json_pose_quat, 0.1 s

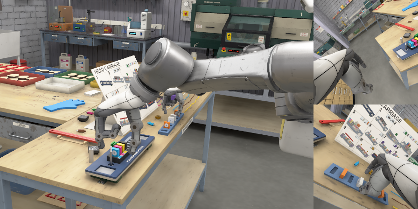R 620 -197 65, 0 1 -100, 100 9 0, 26, tips 14 21 134, 16 81 135, 7 47 80, -11 44 71. L 433 510 230, 0 0 -100, -97 -24 0, 37, tips 13 -14 134, 16 -88 136, 7 -47 80, -11 -43 71. Base. Camera 54 1060 551, 43 -85 -31, -88 -47 5
{"right": {"position": [0.620, -0.197, 0.065], "rotation": [0.000, -0.674, -0.739, -0.003], "gripper": 0.026, "thumb": [0.014, 0.021, 0.134], "index": [0.016, 0.081, 0.135], "middle": [0.007, 0.047, 0.080], "ring": [-0.011, 0.044, 0.071]}, "left": {"position": [0.433, 0.510, 0.230], "rotation": [0.000, -0.787, 0.617, 0.000], "gripper": 0.037, "thumb": [0.013, -0.014, 0.134], "index": [0.016, -0.088, 0.136], "middle": [0.007, -0.047, 0.080], "ring": [-0.011, -0.043, 0.071]}, "base": [0.000, 0.000, 0.000]}

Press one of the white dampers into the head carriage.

{"right": {"position": [0.620, -0.199, 0.061], "rotation": [0.000, -0.675, -0.738, -0.003], "thumb": [0.013, 0.022, 0.134], "index": [0.016, 0.080, 0.135], "ring": [-0.011, 0.044, 0.072]}, "left": {"position": [0.433, 0.510, 0.229], "thumb": [0.013, -0.013, 0.134], "index": [0.016, -0.088, 0.135]}}
